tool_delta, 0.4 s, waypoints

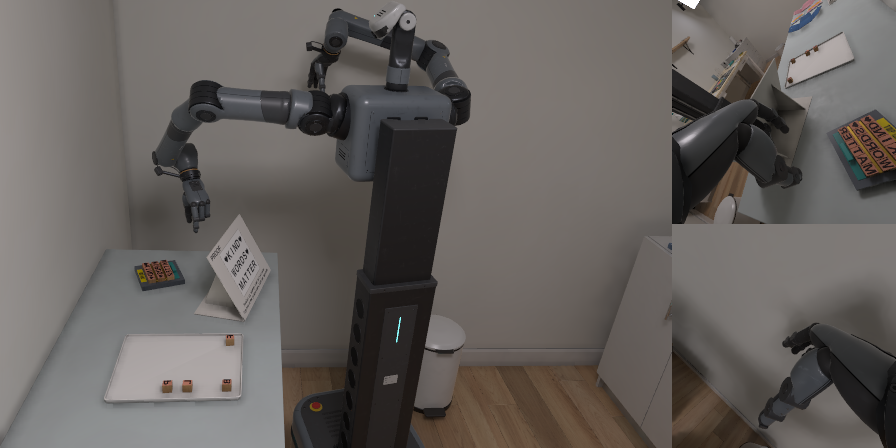R -30 408 1979, 0 100 0, -32 0 95, 96, tips 17 -13 122, 29 106 123, 6 107 125, -18 107 121. L -385 791 1619, 1 100 -3, -59 3 81, 37, tips 17 -9 123, 27 -83 125, 6 -43 75, -13 -40 67. Base. Camera 959, 4 42 91, 100 -8 0

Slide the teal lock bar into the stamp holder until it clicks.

done
